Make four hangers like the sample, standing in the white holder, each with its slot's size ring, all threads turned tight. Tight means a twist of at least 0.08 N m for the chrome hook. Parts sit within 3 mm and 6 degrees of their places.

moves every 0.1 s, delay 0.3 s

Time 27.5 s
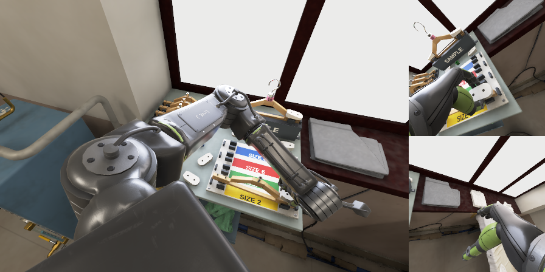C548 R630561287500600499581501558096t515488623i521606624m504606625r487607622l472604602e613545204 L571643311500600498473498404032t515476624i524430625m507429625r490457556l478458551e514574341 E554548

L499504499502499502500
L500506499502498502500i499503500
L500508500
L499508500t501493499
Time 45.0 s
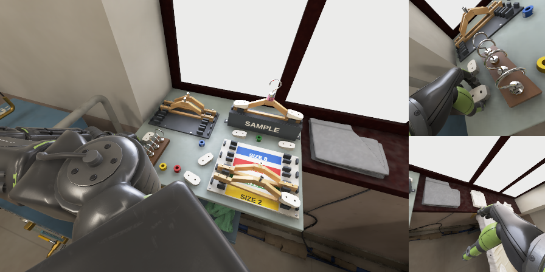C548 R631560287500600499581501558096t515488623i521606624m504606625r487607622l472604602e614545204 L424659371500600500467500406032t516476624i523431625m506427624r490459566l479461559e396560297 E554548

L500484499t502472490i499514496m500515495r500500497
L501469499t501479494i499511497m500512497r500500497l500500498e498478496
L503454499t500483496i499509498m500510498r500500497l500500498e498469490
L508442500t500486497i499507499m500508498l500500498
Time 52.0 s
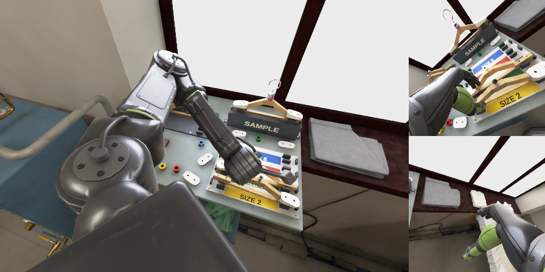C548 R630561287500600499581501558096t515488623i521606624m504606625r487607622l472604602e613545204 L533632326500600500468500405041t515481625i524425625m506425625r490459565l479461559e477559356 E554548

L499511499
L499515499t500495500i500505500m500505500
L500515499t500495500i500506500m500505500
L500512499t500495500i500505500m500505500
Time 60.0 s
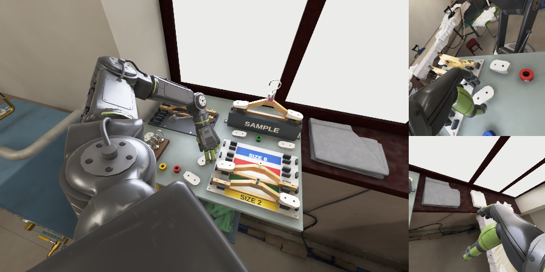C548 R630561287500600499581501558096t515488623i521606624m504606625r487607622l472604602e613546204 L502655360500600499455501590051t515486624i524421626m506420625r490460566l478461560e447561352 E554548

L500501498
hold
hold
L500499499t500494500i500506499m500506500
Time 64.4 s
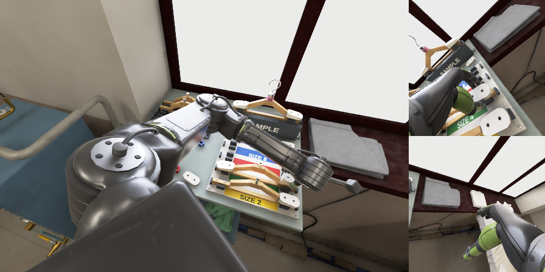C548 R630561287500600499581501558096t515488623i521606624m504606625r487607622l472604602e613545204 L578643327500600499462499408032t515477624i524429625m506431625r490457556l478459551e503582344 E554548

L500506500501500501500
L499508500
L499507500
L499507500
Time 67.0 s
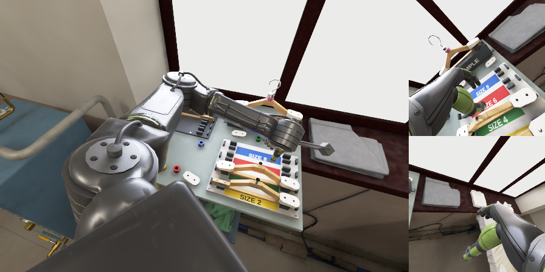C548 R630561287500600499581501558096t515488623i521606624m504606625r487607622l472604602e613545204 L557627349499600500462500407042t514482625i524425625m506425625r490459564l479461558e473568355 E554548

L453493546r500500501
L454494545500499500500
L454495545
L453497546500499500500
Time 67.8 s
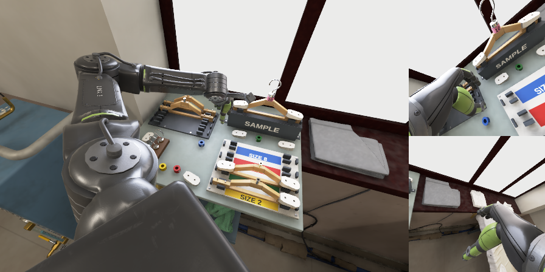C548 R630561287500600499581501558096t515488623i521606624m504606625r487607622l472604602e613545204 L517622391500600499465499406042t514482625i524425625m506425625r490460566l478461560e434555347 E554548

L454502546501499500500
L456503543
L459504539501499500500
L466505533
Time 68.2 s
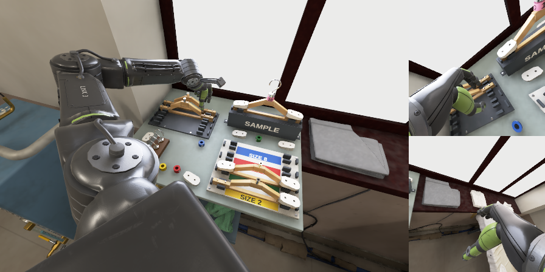C548 R630561287500600499581501558096t515488623i521606624m504606625r487607622l472604602e613546204 L497622412500600499466499406042t514482625i524425625m506425625r490460566l478461560e429554344 E554548

L473505526
L482505517
L489505509
L495503502
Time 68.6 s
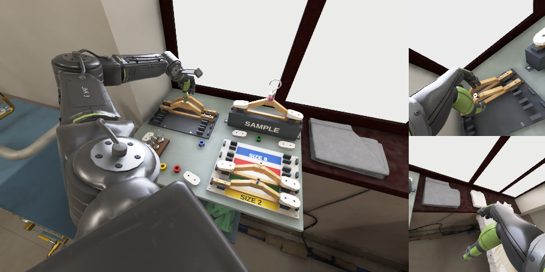C548 R630561287500600499581501558096t515488623i521606624m504606625r487607622l472604602e613546203 L481625429501600499467500406042t514482625i524425625m506425625r490460566l478461560e432555345 E554548

hold
L499498499500499500500
L500498499
hold
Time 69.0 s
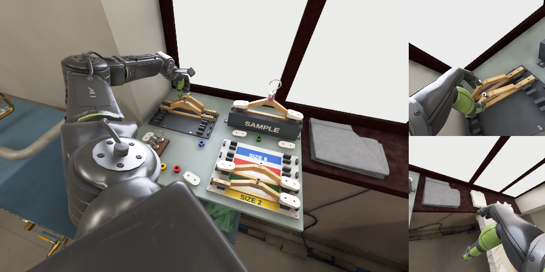C548 R630561287500600499581501558096t515488623i521606624m504606625r487607622l472604602e613546203 L477627433501600500467500406042t514482625i524425625m506425625r490460566l478461560e433556346 E554548

hold
hold
L500498497
hold
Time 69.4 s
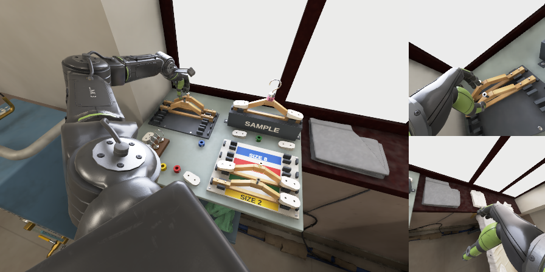C548 R630561287500600499581501558096t515488623i521606624m504606625r487607622l472604602e613546203 L477627433501600500468500405042t514482625i524425625m506425625r490460566l478461560e433556346 E554548

L500499498
hold
hold
L500498498
L500502498t501494500i500505500m500505500
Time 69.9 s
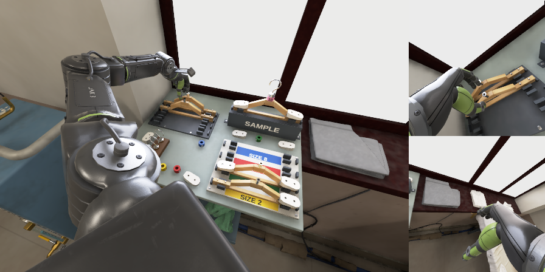C548 R630561287500600499581501558096t515488623i521606624m504606625r487607622l472604602e613545203 L477627433501600500467500405042t514482625i524425625m506425625r490460566l478461560e433556346 E554548

L500511498
L500519499i500505500m500505500
L500522499t500495500i500505500m500505500
L501520498t500496500i500505500m500505500
L500514498t500495500i500505500m500505500
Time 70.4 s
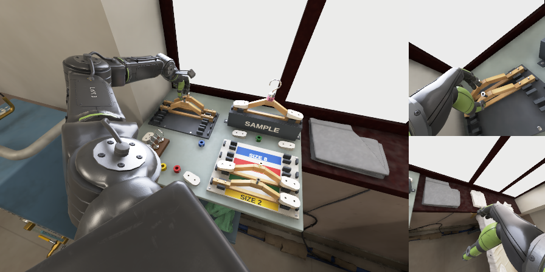C548 R630561287500600499581501558096t515488623i521606624m504606625r487607622l472604602e613546203 L477631433501600500468500405032t515477625i524430625m506429625r490460566l478461560e435557347 E554548

L500508498t500495500i500505500m500505500
Lt500495500i500505500m500505500
Lt500495500i500505500m500505500
Lt500495500i500505500m500505500
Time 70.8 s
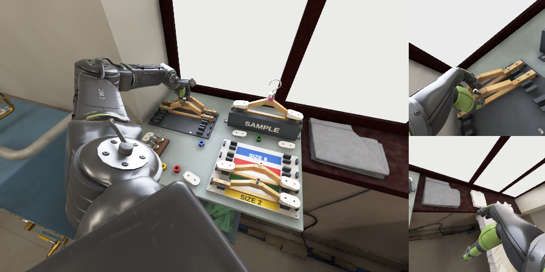C548 R630561287500600499581501558096t515488623i521606624m504606625r487607622l472604602e613546203 L477639433501600499468500405021t515472625i524436625m506436625r490460566l478461560e437560348 E554548

Lt500495500i500504500m500504500
Lt501487496i499506498m500506497r500500499l501500499
Lt502475489i497511495m499511494r500500497l501500497
Lt503474488i497511495
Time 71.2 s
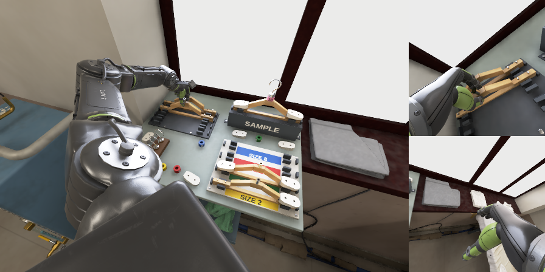C548 R630561287500600499581501558096t515488623i521606624m504606625r487607622l472604602e613546203 L477640433501600500468500405012t515467625i524441626m506441626r490460566l478461560e437560348 E554548

Lt502478491i498510496m499510495r500500497l501500497
Li499511496r500500497l500500497
Lt503476490i498512495m499512494r500500497
Lr500500497l500500498
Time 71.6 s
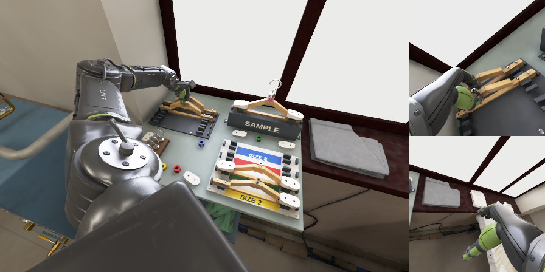C548 R630561287500600499581501558096t515488623i521606624m504606625r487607622l472604602e613546203 L477640433501600500468500405009t515465624i523441625m506441625r490460563l479461557e437560348 E554548

Lt503477490m500511494r500500497l500499498
Ll500499498
L500497499
Lt503475489m499512494r499499499l500499498
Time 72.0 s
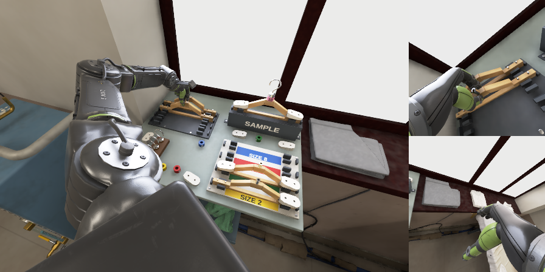C548 R630561287500600499581501558096t515488623i521606624m504606625r487607622l472604602e613546203 L477640433501600500467500405009t515465624i523442625m505442625r490460559l479461554e437560348 E554548

Lt503474489i498513495
Lt503473488m498513494r500499499
L500495498t503476490i499511496m499511495r500499499l500499499
L500484498t502481493i499509497m499509496
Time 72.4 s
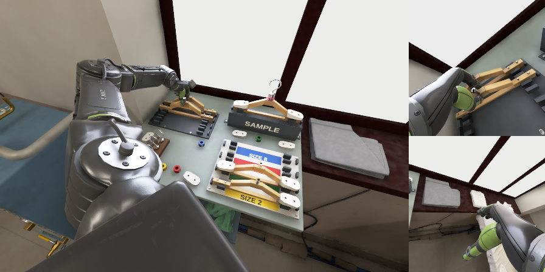C548 R630561287500600499581501558096t515488623i521606624m504606625r487607622l472604602e613546203 L477640433501600500468500405008t515465624i523442625m507442625r490459557l478459551e437560348 E554548

L500472498t502484494i499507497m500507496r500499499
L500469496t502486496i499506498m499506497r500498499
L504473493t501488496
L516479482t501490497i499506498m500506498
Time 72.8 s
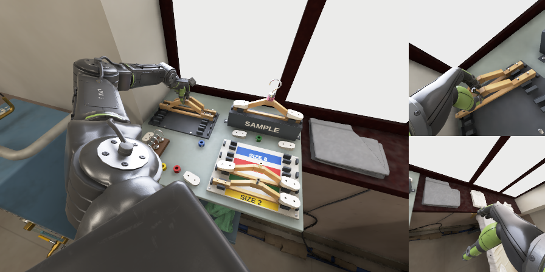C548 R630561286500600499581501558096t515488623i521606624m504606625r487607622l472604602e613546203 L477634433501600500467500405009t515465624i524441625m506441625r490458556l478458551e435558347 E554548

L530485469500499499500i499505498m500505498
L539490459t501491497
L545493452499500498500i499504499
L547495450t501492497m500504498
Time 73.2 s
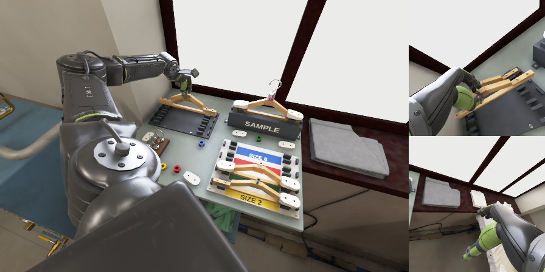C548 R630561287500600499581501558096t515488623i521606624m504606625r487607622l472604602e614546203 L484625425501600500468500405010t515466624i524441625m506441625r490457556l478458551e430554344 E554548

L547496450499499498500t501492498
L547497450
L547498451
L548499450499499498500e524508514
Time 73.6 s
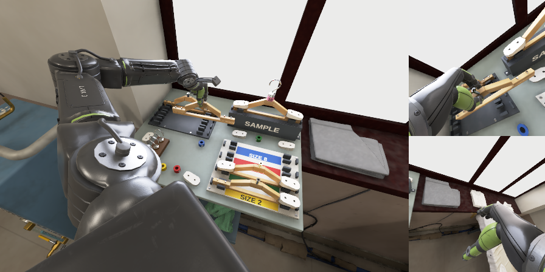C548 R630561287500600499581501558096t515488623i521606624m504606625r487607622l472604602e613546203 L504623404503600499469500405010t515466624i523441625m507441625r490457556l478458551e430554344 E554548

L547499450e530507515
L547500451e535511515
L547503450500500499500e542514515
L544503453499500498500m499503499
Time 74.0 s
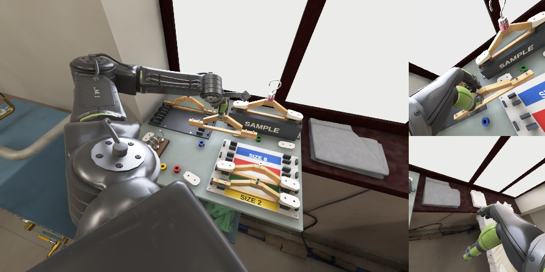C548 R630561287500600499581501558096t515488623i521606624m504606625r487607622l472604602e613546203 L525623383505600499470500405010t516466624i523441625m507441625r490457556l478458551e440558349 E554548

L541503457499500498500
L535505462
L527506470
L518507479
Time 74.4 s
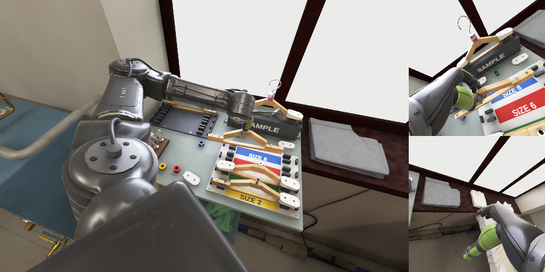C548 R630561287500600499581501558096t515488623i521606624m504606625r487607622l472604602e613545204 L544625362507600498470500405010t516466624i523441625m506441625r490457556l478458551e458564355 E554548

L510506488500499499500
L504503494
hold
hold
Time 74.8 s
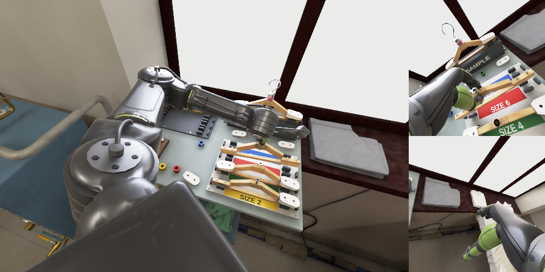C548 R630561287500600499581501558096t515488623i521606624m504606625r487607622l472604602e613545204 L553628353508600498471500404010t515466624i523441625m506441625r490457556l478458551e469569355 E554548

hold
hold
Lt500492498
L500499499
hold
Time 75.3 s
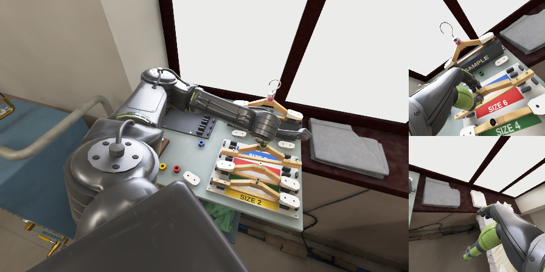C548 R630561287500600499581501558096t515488623i521606624m504606625r487607622l472604602e613545204 L553629353508600498471500404010t515466624i523441625m506441625r490457556l478458551e470569355 E554548

L499499499
L499499499
hold
hold
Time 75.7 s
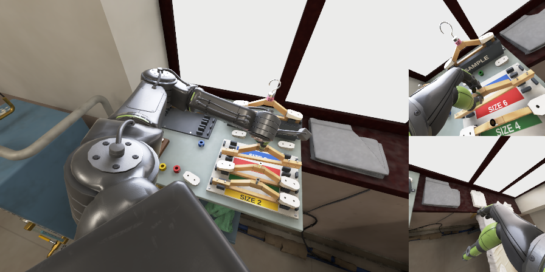C548 R630561287500600499581501558096t515488623i521606624m504606625r487607622l472604602e613545204 L553629353508600498471500404010t515466624i523441625m506441625r490457556l478458551e470569355 E554548

L500498499500503499500
L499497499499505498500t500493498i500504499
L499497499499504498500
L499498499t500494498
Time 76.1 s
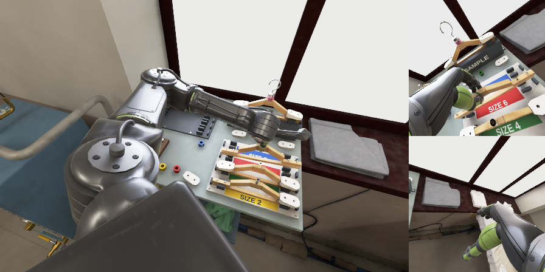C548 R630561287500600499581501558096t515488623i521606624m504606625r487607622l472604602e613545204 L553629353508600498470500405010t515466624i523441625m506441625r490457556l478458551e469569355 E554548

Lm500503499
hold
Li499503499r500500501l501500501
L500500499500498500500
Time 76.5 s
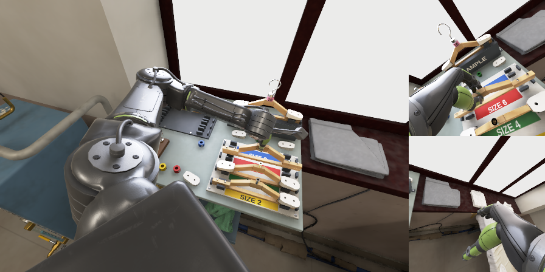C548 R630561287500600499581501558096t515488623i521606624m504606625r487607622l472604602e613545204 L553629353510599496466500406011t515466624i524441625m506441625r490457556l478458551e467568355 E554548

L500501499500497499500t500494498r500501501l501501501e505500500
L500502499l500501501e503500500
L500503499m500502499e502500500
L499505498t501495499i500502499r500500501
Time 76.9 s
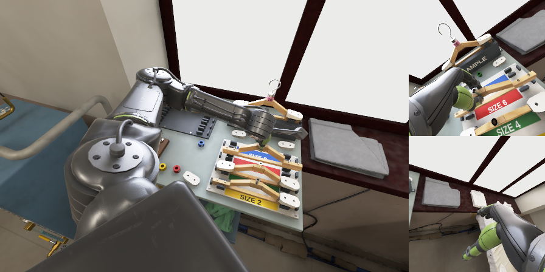C548 R630561287500600499581501558096t515488623i521606624m504606625r487607622l472604602e613545204 L553629353510599496468500405011t515466624i523441625m506441625r490457557l479458551e467568355 E554548

L499508498
L498510499
L497510500
L499508499501500502500
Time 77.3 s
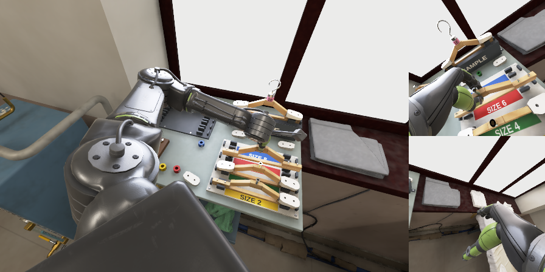C548 R630561287500600499581501558096t515488623i521606624m504606625r487607622l472604602e613546204 L553632353511599496468500405011t515467624i524441625m506441625r490458557l478459552e468569355 E554548

L501507498502500503500
L504506497502500504500
L505506497501500505500
L504503498501500503500
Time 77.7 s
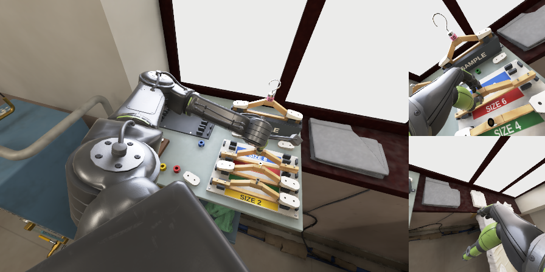C548 R630561287500600499581501558096t515488623i521606624m504606625r487607622l472604602e613546204 L553637353509600497468500405011t515467624i524441625m506441625r490458558l478459552e469571354 E554548

hold
hold
hold
Lt500496499
